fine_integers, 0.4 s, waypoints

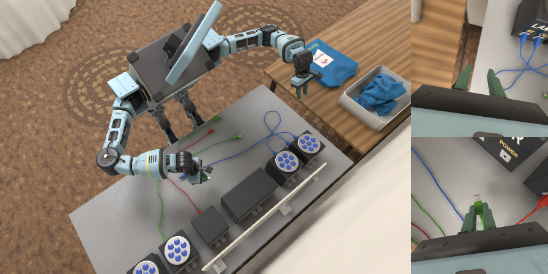R 569 -181 91, 21 27 -94, 79 -61 0, 15. L 548 486 162, 34 0 -94, 0 -100 0, 36. Base. Camera 917 -373 1233, -40 26 -88, 61 79 -4
56863,-18099,9110,-26486,-13082,-4699,1483,54763,48586,16205,30922,-26,5454,3584,0,0,0

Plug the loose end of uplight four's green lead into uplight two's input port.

57901,-34101,9171,-28945,-8330,-5133,0,54766,48584,16222,30927,-23,5455,3584,2,-2,1
